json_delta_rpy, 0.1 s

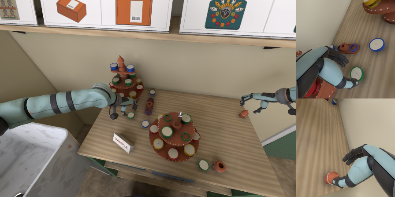R 562 -465 839, 0 1 -100, 76 65 1, 45, tips 12 10 105, 18 68 106, 3 68 105. L 529 121 816, 0 0 -100, -71 70 0, 43, tips 13 -11 104, 17 -67 105, 3 -67 105. Base. Camera 193 4 1289, 67 5 -74, 6 -100 -1

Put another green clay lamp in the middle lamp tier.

{"right": {"position": {"x": -0.3, "y": -2.1, "z": -1.4}}, "left": {"grip": 0.54}}
